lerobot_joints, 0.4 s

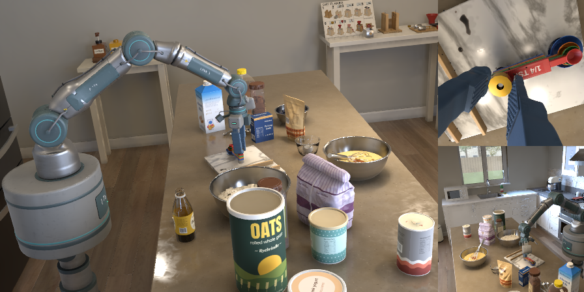R joints -12 52 74 0 54 30, 692 135 68, 0 0 -100, 32 95 0, 26. Torso joints 272. Base. Camera 620 -1702 853, -1 92 -39, 99 -3 -10
{"j1.pos": -11.5, "j2.pos": 51.5, "j3.pos": 74.1, "j4.pos": 0.0, "j5.pos": 53.9, "j6.pos": 30.0, "grip.pos": 29, "t1.pos": 272.1, "forward.pos": 0.0, "left.pos": 0.0, "turn_left.pos": 0.0}

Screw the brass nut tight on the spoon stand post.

{"j1.pos": -10.6, "j2.pos": 52.1, "j3.pos": 73.1, "j4.pos": 0.4, "j5.pos": 54.0, "j6.pos": 80.1, "grip.pos": 18, "t1.pos": 272.1, "forward.pos": -0.2, "left.pos": 0.1, "turn_left.pos": 0.0}
